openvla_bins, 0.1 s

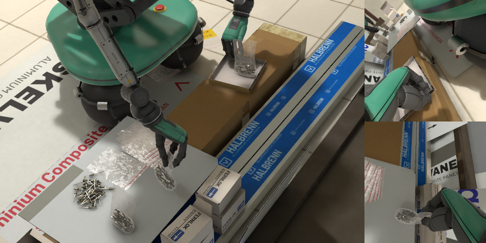R -36 102 1387, -10 91 41, 95 -3 30, 0, tips 7 39 125, 21 47 125, 3 53 129, -13 47 122, -27 48 109. L 179 -244 1890, 16 71 68, 56 -64 54, 0, tips 16 -40 124, 21 -53 125, 4 -51 125, -13 -49 121, -28 -49 110. Camera 1255, -6 -72 -69

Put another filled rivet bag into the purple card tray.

128 126 126 128 128 128 0 128 128 128 128 128 128 128 128 128 128 128 128 128 128 128 128 128 128 128 128 128 0 128 128 128 128 128 128 128 128 128 128 128 128 128 128 128
